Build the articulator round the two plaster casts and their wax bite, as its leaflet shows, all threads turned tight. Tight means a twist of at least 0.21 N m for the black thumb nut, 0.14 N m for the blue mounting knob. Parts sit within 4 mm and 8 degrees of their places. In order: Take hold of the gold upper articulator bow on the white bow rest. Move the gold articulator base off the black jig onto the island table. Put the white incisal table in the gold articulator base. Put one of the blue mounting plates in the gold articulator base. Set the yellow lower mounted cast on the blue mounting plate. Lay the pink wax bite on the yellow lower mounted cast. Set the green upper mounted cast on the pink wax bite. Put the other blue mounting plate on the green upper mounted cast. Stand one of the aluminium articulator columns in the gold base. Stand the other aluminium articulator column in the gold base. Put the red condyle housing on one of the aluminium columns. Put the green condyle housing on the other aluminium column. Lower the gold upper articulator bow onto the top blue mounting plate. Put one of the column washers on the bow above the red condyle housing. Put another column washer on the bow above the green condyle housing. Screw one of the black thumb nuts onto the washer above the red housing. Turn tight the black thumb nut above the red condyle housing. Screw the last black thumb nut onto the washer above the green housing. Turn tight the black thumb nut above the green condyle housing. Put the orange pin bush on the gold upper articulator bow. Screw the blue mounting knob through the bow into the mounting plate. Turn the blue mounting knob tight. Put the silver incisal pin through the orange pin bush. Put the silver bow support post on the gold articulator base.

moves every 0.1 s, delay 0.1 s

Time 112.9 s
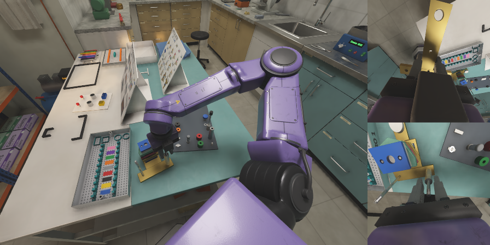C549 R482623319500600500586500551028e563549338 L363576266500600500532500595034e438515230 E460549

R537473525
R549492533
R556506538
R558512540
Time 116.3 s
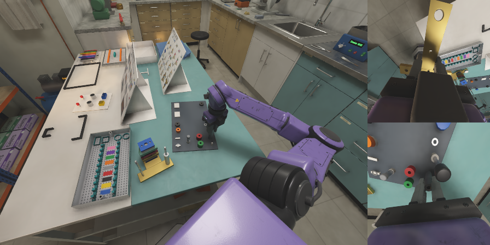C549 R531637354500600500586500551018e602597311 L363575266500600500532500595034e438515230 E460549

hold
hold
R500500500
hold
hold
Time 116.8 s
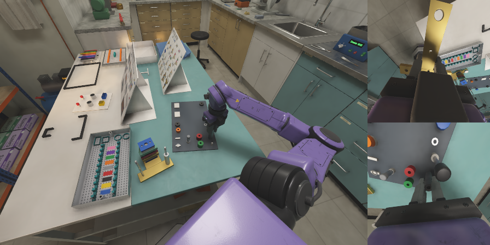C549 R531637354500600500586500551018e602597311 L363575266500600500532500595034e438515230 E460549

R500490500
R499479499
R490464497
R477456494
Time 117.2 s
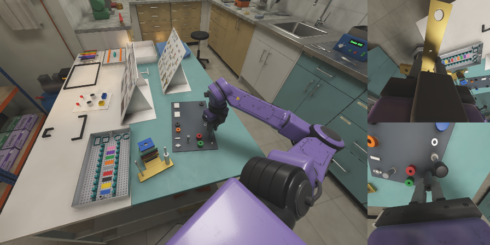C549 R531631353500600500586500551018e602595313 L363575266500600500532500595034e438515230 E460549

R458457489
R442465485
R433472482e465414539
R431475479e455413532
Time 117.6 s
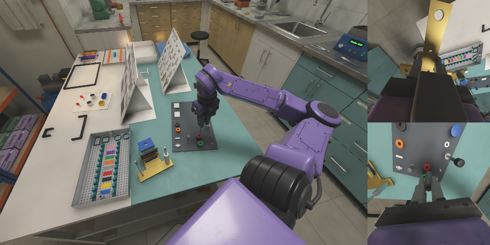C549 R514618349502600501586498552018e593573326 L363575266500600500532500595034e438515229 E460549

R431476473 L500500500
R432476467 L501499499
R434475462
R437475457
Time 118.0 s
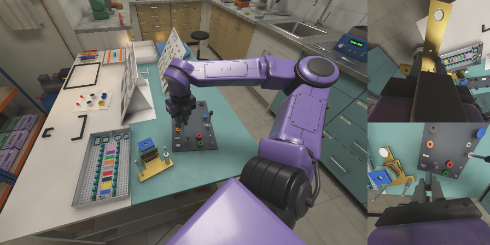C549 R491610339502600501586498551018e574550333 L363575266500600500532500595034e438515230 E460549

R441475452 L500499500
R445475448
R449475446
R452476445
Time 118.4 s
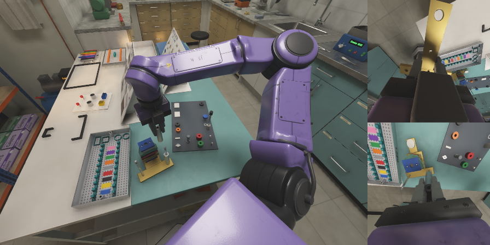C549 R472602322501600501586498551018e554538334 L363575266500600500532500595034e438515230 E460549

R459479450
R467483458
R477488470
R485492481
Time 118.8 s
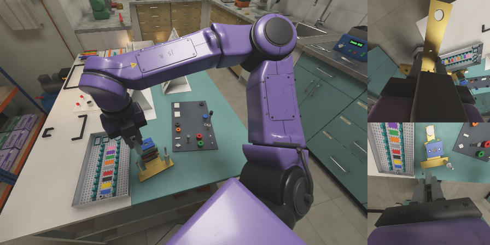C549 R460595307501600500586499551018e540532331 L363575267500600500532500595034e438515230 E460549

R493496490 L501499500
hold
hold
R500500500
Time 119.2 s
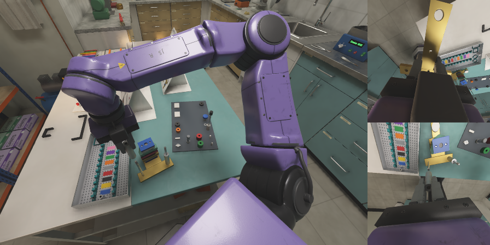C549 R458594305500600500586500551018e538532330 L363575266500600500532500595034e438515230 E460549

hold
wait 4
R500510500
R500520500
R500525500
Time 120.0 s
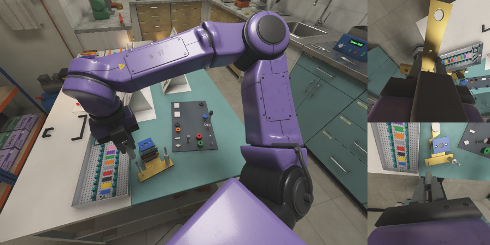C549 R458597305501600500586500551018e537533331 L363575266500600500532500595034e438515230 E460549

R500522500
R500517500
R501514500
hold
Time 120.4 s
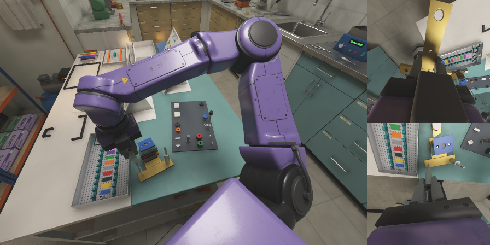C549 R458604305501600500586500551018e536535332 L363575266500600500532500595034e438515230 E460549

R501504500
hold
hold
hold
R500508500
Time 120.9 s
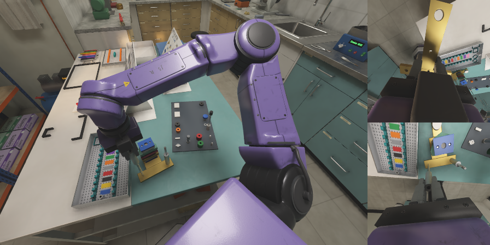C549 R458605305500600500586500551018e536536333 L363575266500600500532500595034e438515230 E460549

R500517500
R500527500
R500532500
R501535499
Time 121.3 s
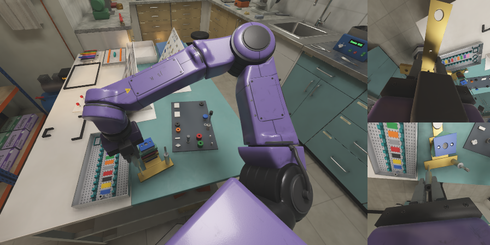C549 R458613305501600500586499551018e534538334 L363575266500600500532500595034e438515230 E460549

R501535499
R501535500
R501534500
R500533500
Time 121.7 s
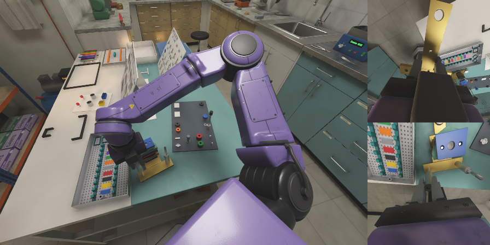C549 R458625305501600500586499551018e531543336 L363575266500600500532500595034e438515230 E460549

R500530500
R500524500
R500517500
R501509500
